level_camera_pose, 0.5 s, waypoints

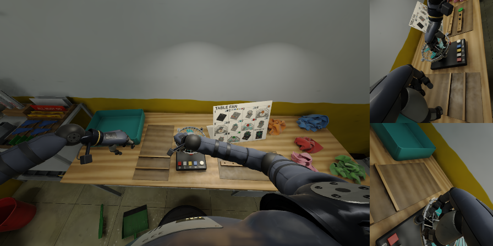R -32 649 352, -2 100 0, -49 -1 87, 18, tips 11 24 124, 15 70 125, 7 44 67, -10 41 59, -22 40 54. L -279 532 273, 0 100 0, -84 0 -55, 26, tips 15 -19 125, 15 -75 125, 6 -43 74, -10 -40 66, -22 -39 59. Camera 822, 0 77 64, 100 0 0
R492662338498600500451499587018t500500500i500500500m500500500r500500500l500500500 L430633318500600500416500445026t500500500i500500500m500500500r500500500l500500500

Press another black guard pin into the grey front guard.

R537660325499600500485500599020t503499500i500501501m499500507r500500506l500499505 Li501500499m500500499
